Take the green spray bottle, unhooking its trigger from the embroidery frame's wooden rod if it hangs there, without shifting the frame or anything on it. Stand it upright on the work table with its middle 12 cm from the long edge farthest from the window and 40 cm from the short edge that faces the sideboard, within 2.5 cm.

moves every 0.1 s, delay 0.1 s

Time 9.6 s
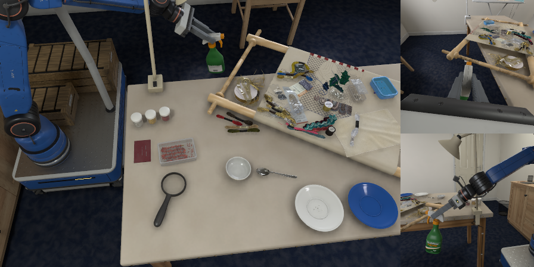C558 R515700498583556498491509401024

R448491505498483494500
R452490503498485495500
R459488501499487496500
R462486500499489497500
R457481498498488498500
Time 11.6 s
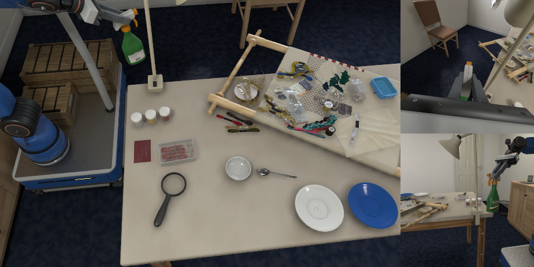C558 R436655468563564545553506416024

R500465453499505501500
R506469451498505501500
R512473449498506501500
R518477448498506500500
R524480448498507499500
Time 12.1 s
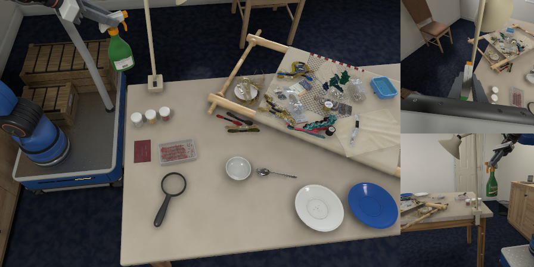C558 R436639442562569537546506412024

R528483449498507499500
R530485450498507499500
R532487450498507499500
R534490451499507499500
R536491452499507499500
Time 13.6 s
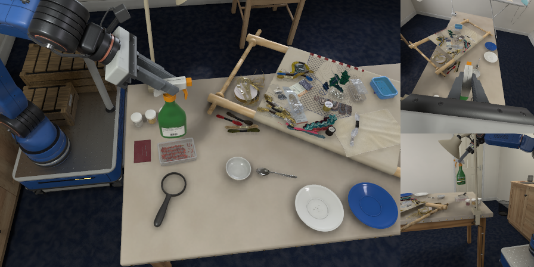C558 R490632366570571507513497401024

R539504458498507498500
R539506459498506498500
R539508461498506498500
R539510461498507498500
R538512462498507498500
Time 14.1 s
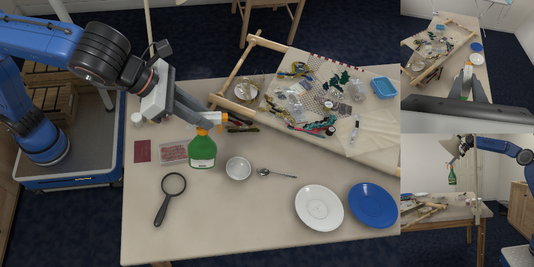C558 R512637343572569497501494400024

R538516463498507498500
R537519466498507498500
R536523469499507499500
R533529473501507499500
R528533479503507499500
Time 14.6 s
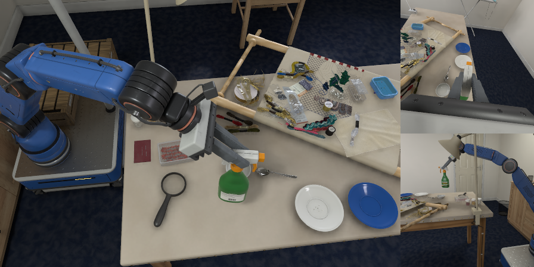C558 R533648324572568485488491401024

R519532488505506500500
R512528494505505500500
R507520498504503500500
R503512500502502500500
R500504501501501501500
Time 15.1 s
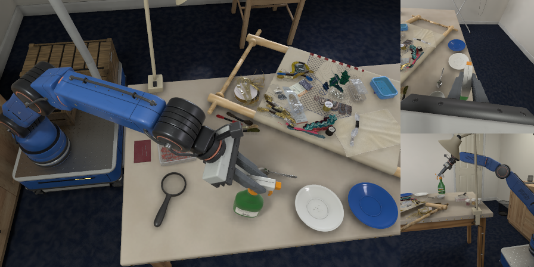C558 R544665317570569484478499402024

hold
hold
hold
R499496501500500499500
hold
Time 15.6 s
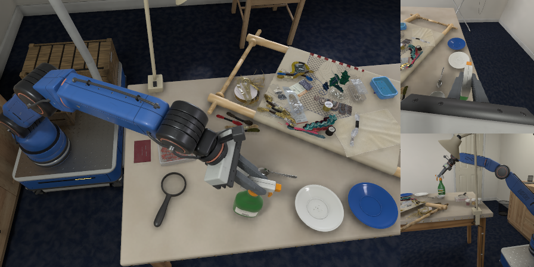C558 R545667317570570484477500403024

R498497501
R498499501
R498500501
R498500501
R499499501
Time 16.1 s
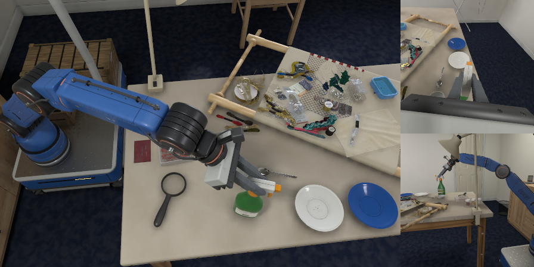C558 R545669317570569484477500403024

R499500501
R499500501
R498499501
R498501501
R499496501
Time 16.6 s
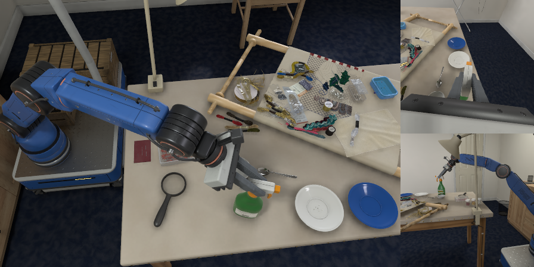C558 R545670317570569484477500403024

hold
hold
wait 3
R499498501500500500540
R499498501500500500540
R499498501500500499540
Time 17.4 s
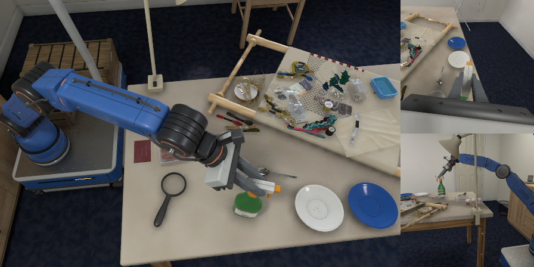C558 R545670317570570484477500403024

R499498501500500500540
R499498501500500500540
R500498500500500500512
hold
R499498501
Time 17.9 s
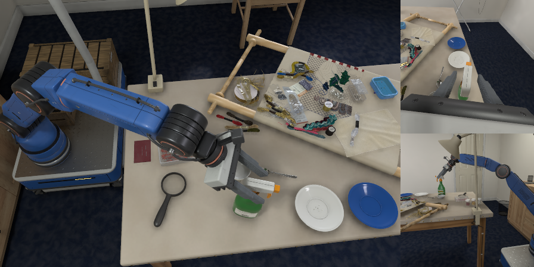C558 R545670317570570484477500403064

R496495502
R491488503
R485481504500500501500
R480476506500500503500
R476472507501500503500
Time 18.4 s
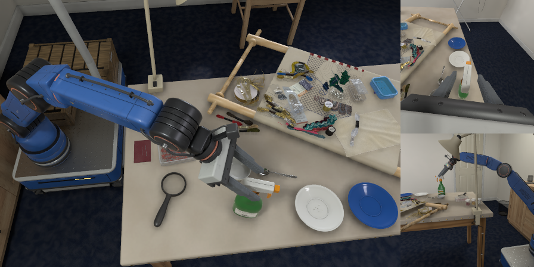C558 R540665318569570484477500403065

R472467508501500503500
R471467507501500503500
R474470507501500503500
R478475505500500503500
R484480505500500502500
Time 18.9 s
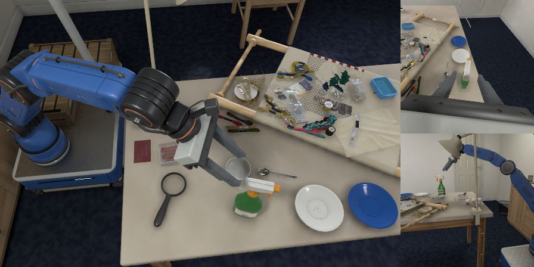C558 R527650321565574485477500403065

R489486504
R494492502
hold
hold
hold
hold
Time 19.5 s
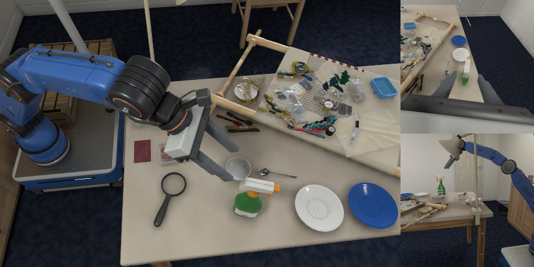C558 R523646322564575485477500403065

hold
R499497502
hold
hold
hold
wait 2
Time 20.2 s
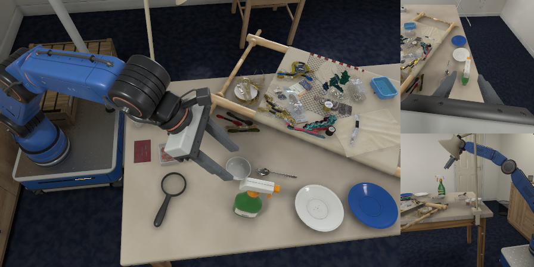C558 R523646322564575485477500403065

hold
hold
hold
hold
hold
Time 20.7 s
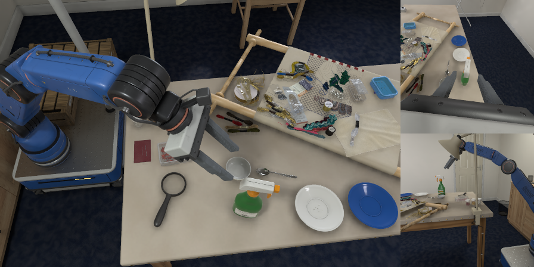C558 R523646322564575485477500403065

done
